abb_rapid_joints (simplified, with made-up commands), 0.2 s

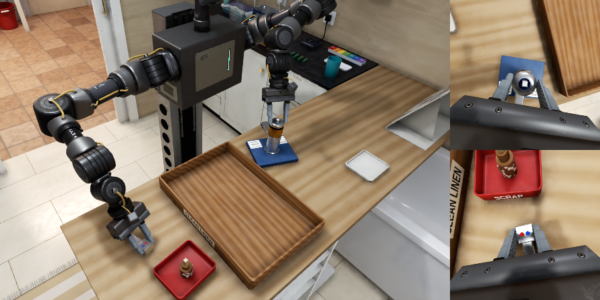R joints 122 86 -128 93 -53 4 -95, 494 -618 874, 49 11 -86, 21 -98 0, 33. L joints 128 8 -107 117 -57 5 -10, 475 0 1019, 33 -21 -92, -54 -84 0, 49. Torso joints 653. Base. Camera 999 -842 1728, -51 54 -67, 70 71 5
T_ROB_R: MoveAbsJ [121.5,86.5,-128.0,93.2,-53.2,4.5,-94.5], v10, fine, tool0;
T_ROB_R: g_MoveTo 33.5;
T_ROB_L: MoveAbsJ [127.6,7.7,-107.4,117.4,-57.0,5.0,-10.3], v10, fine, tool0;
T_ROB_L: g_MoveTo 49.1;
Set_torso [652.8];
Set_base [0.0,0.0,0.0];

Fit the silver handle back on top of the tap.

T_ROB_R: MoveAbsJ [121.3,86.3,-128.2,92.9,-53.1,4.7,-94.6], v10, fine, tool0;
T_ROB_R: g_MoveTo 0.0;
T_ROB_L: MoveAbsJ [126.7,7.3,-107.7,117.5,-56.9,3.9,-10.1], v40, fine, tool0;
T_ROB_L: g_MoveTo 39.4;
Set_base [0.1,0.0,0.0];
